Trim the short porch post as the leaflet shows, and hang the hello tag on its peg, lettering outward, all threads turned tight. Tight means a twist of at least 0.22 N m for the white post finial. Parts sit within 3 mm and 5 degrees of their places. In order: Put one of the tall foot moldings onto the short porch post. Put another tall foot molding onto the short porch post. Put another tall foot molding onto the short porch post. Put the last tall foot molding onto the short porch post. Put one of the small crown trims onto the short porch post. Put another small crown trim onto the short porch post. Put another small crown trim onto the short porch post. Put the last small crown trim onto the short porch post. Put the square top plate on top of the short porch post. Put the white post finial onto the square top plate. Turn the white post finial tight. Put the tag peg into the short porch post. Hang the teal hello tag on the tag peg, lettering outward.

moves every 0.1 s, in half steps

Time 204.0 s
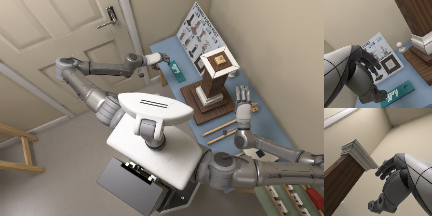C568 R575745362506540591496409540065t512511634i525592635m507591635r488592631e632701263 L477784432534593516416537461054t513484634i525414635m506414635r489414631e362716387

R561560475444504497500
R561560475444502497500
R562560473444502499500
R562562471442500500500
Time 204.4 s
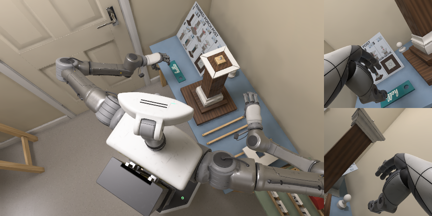C568 R589760356508573568496432573065t512511634i525592635m507591635r488592631e631688252 L477784432534593516416537461054t513484634i525414635m506414635r489414631e362716387

R560562467442496500500
R559564463444492499500
R559568457447488500500e495472498
R557574453449486500500
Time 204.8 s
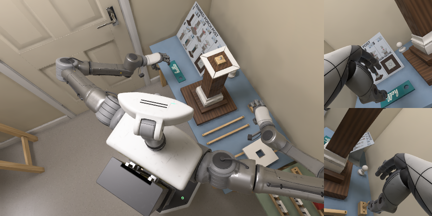C568 R601775347505594534491467594065t512511634i525592635m507591635r488592631e629680248 L477784432534593516416537461054t513484634i525414635m506414635r489414631e362716387

R553578448454482496500
R547580442459480494500
R542582435468478493500
R535582434476476492500
